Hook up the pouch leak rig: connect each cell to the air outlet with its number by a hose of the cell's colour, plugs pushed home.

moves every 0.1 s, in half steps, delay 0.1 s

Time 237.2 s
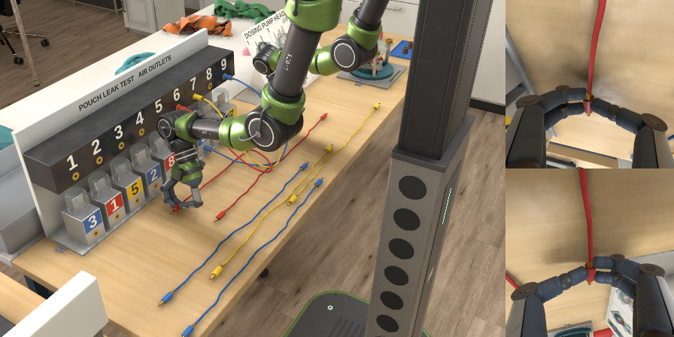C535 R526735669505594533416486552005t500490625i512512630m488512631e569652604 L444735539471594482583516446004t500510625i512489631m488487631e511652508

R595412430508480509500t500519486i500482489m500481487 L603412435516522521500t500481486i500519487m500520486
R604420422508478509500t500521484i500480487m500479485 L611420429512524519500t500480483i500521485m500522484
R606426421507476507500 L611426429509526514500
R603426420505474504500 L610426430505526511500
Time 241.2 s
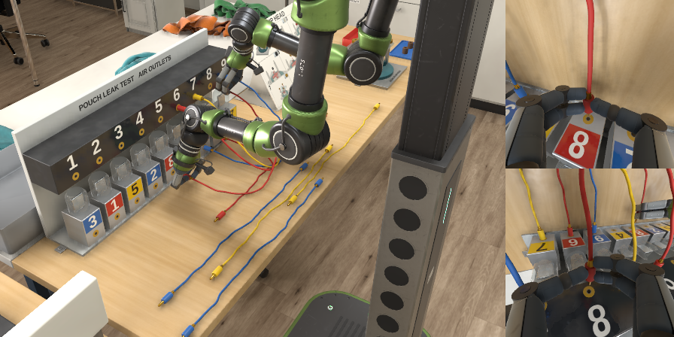C535 R474690621458590488460469414005t500490626i512512630m488512631e572654591 L447733569491590542443530423004t500509625i512489631m488487631e522655500

hold
hold
hold
R495498503 L495498503500502500500
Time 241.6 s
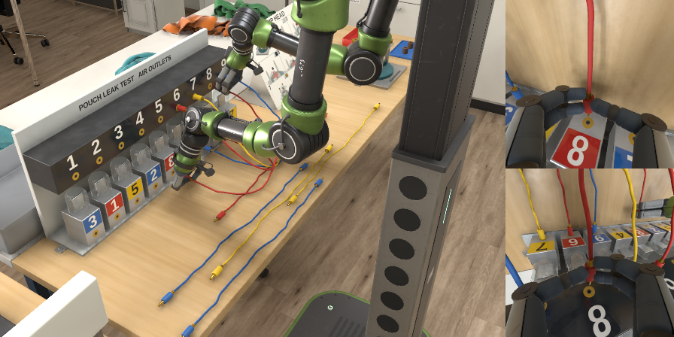C535 R474690621458590488460469414005t500490626i512512630m488512631e572654591 L447734569491590542443530423004t500509625i512489631m488487631e522655501

R490496506 L490498506502504499500
R481496512499500498500 L483498511
R478496514 L478496514502504499500
R476498515 L476496515500504500500
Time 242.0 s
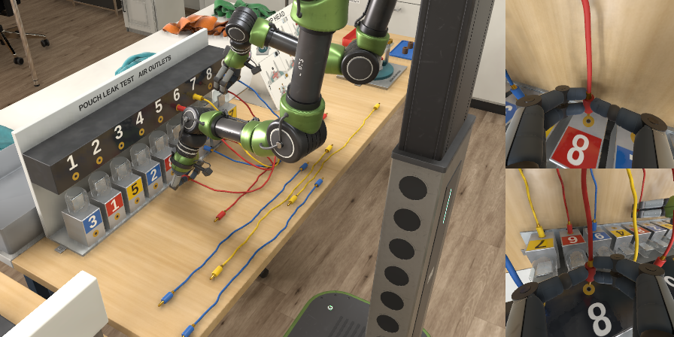C535 R472690622458590488460469414005t500490626i512512630m488512631e570654591 L446734570492590543442531425004t500509625i512489631m488487631e520655502

R478498514 L477498512
R481498512 L481498512
R486498511 L483498511
R491496508
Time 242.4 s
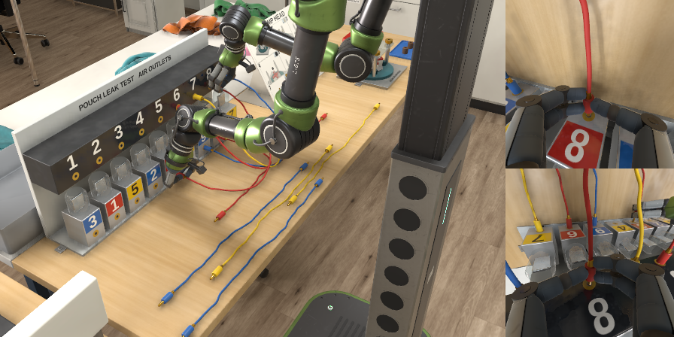C535 R469690624459590487460469414005t500490626i512512630m488512631e566653593 L442734573493590543441531425004t500509625i512489631m488487631e517654505

R493498504t500516489i500484490m500483489
Rt500518486i500482488m500481487
Rt500520484i500481487m500479485
R497498502t500521483i500480486m500478485
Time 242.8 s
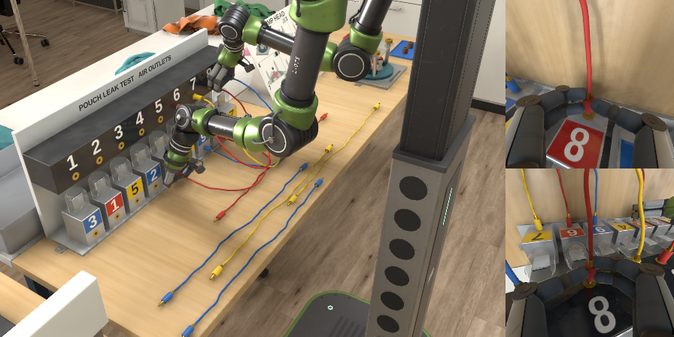C535 R468690625459590487460469414005t500490626i512512630m488512631e565652593 L441734573493590543441531425004t500509625i512489631m488487631e516654506

hold
R497498502 L495498503
R490498506 L488498508
R483498511 L480498513
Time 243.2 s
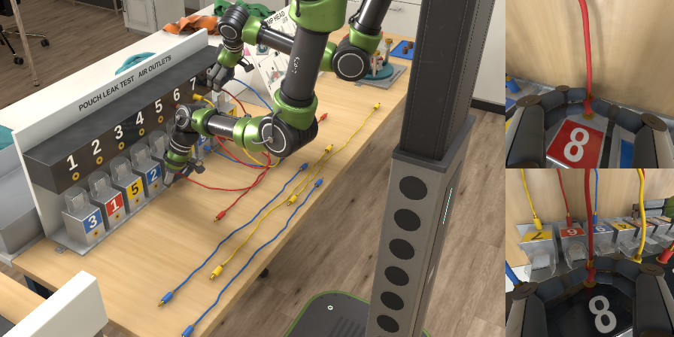C535 R468690625459590487460469414005t500490626i512512630m488512631e565652593 L441734573493590543441531425004t500509625i512489631m488487631e516654506

R476498515 L471498518
R473496517 L469498522
R470496519 L466496524
R468498520 L464496525
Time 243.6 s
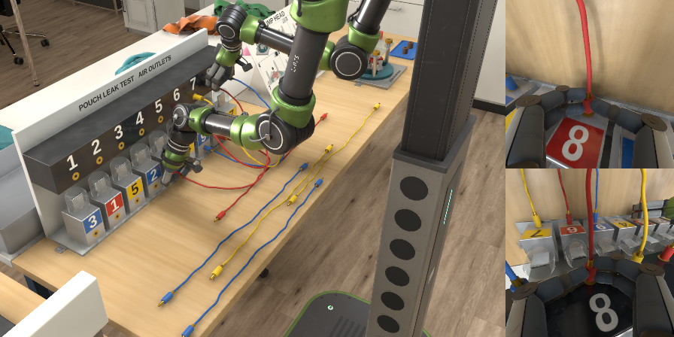C535 R466690626459590487460469414005t500490625i512512630m488512632e562651594 L439734574493590542441531425004t500509625i512489631m488487631e513653508

L468496520
L470496519
R480498513 L476498515
R485498510 L485496510
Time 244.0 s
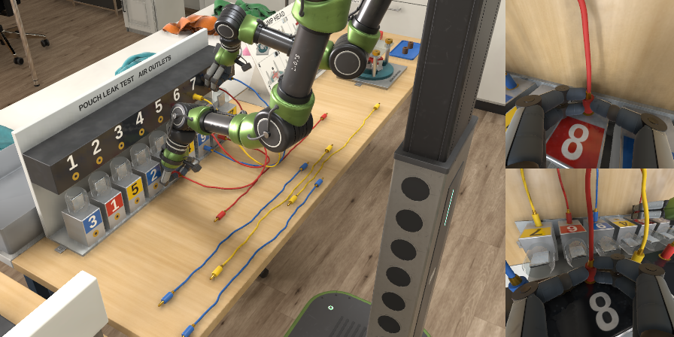C535 R466690626459590487460469414005t500490625i512512630m488512631e561651595 L439734574493590542441531425004t500509625i512488631m488487631e512652509

R492498505 L492498505
R495498503 L497498502
R497498502 L497498502
L497498502
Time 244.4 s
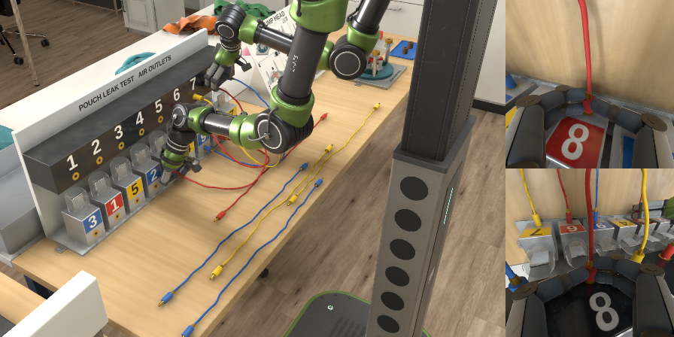C535 R466690626459590487459469414005t500490625i512512630m488512632e562651595 L439734574493590543441531425004t500509625i512489631m488487631e513653508

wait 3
Rt500518486i500482488m500481486 L497498502t500482487i500518488m500520487
R496498500t500507495i500492494m500491493 Lt500494496i500508494m500509493
R497498499t500493502i500505499m500505498 L498498501t500508503i500494499m500496498
Rt500487504i500510500m500510499 L500498500t500514504i500490500m500491499
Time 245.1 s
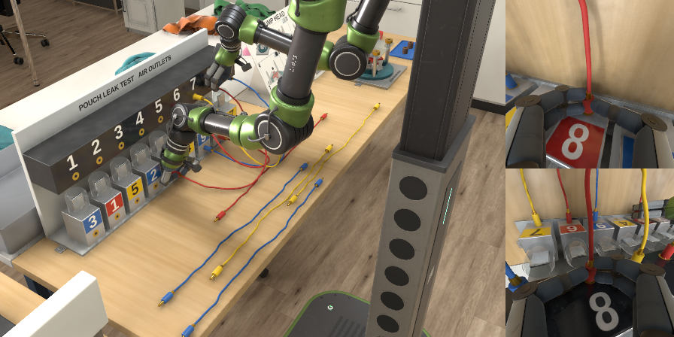C535 R466690626459590487459469414005t500490625i512512630m488512631e562651594 L439734574493590543441531425005t500510625i512488630m488487631e513653508

R500498500t500486505i500511501m500511500 Lt500515505i500489500m500490500
Ri500509501 Li500491501
Rt500497501i500503501 Lt500503501i500497500m500497500
hold
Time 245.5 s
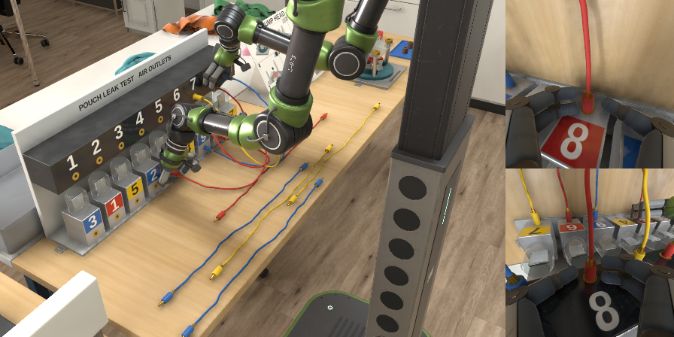C535 R465690627459590487460469414030t500476630i512523630m488522630e563652594 L438734575493590543441531425030t500524630i512477630m488478630e514653508

Ri500499500m500500501 Lt500499500i500501500m500501500
Ri500499500
R504496500m500499500 L502496499
R514478500 L506476487
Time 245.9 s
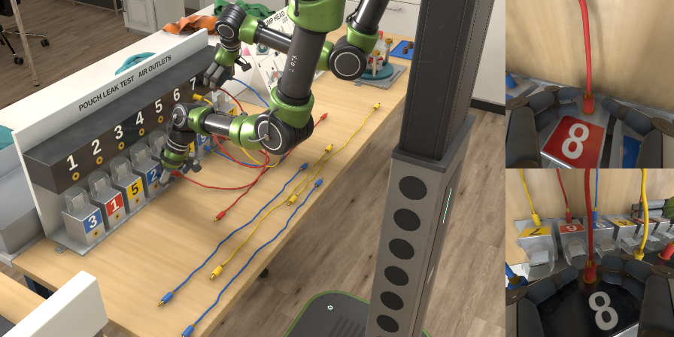C535 R466690626459590487460469414029t500476630i512523631m488523631e563652594 L439734574493590543441531425028t500523630i512478630m488478630e514653507

R528460499t500501500 L512450474500498500500
R537450495 L518416460500494500500
R544452491 L520390454500490500500
R544464487 L520370454500484500500
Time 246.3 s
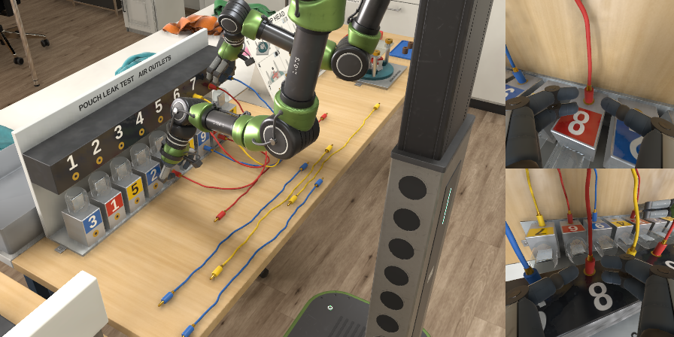C535 R469685626458590487460469414028t500477630i512522631m488522631e565652594 L440726571492590543442531424028t500523630i512478630m488478630e517654504

R541476486500504500500 L520364454497480499500
R548488493499514498500 L523384454497472499500
R559498500500526496500 L527412457496466498500
R571506512501538494500 L530452462496462498500
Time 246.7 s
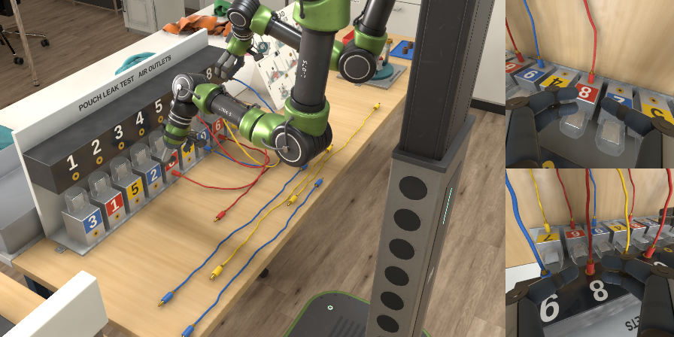C535 R476681625458590489456469415028t500477630i512522631m488522631e569653592 L443707564487590541451530418028t500523630i512478630m488478630e523655499

R577510517501546494500 L533484467494460499500
R582514521501550494500 L536506470494460499500
R584516525502552496500 L537514472494460499500
R586518528504552500500 L536520470494458499500
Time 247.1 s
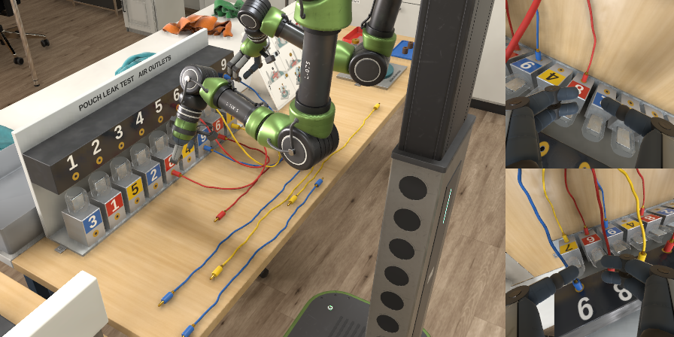C535 R486682627459591498439471426028t500477630i512522631m488522631e576654590 L447703559481591536467528410028t500523630i512478630m488478630e526655496

R587524532507552503500 L536522470494454499500
R586532538507552503500 L534524471494452499500
R583540545506552501500 L532526472494450499500
R582546550504552500500 L529526475494448499500
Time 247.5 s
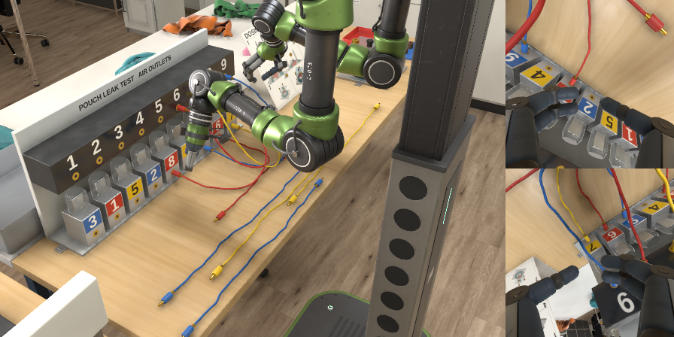C535 R501687633460591513420472448028t500477630i512522631m488522631e585655588 L453707554473593527493526404028t500523630i512478630m488478630e529655494

R579550554502554499500 L527526476494448499500
R581552553501554497500 L526528474498450501500
R583556552501554497500 L529528472502452503500
R588558549500552496500 L533528470506454506500
